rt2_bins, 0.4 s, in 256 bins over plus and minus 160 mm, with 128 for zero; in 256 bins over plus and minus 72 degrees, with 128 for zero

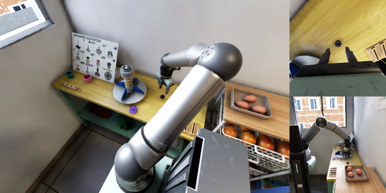R 80 -494 82, 0 0 -100, -86 50 0, 50. Camera -37 80 712, 25 -58 -77, -92 -40 0

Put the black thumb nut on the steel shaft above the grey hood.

0 127 128 105 128 128 128 138
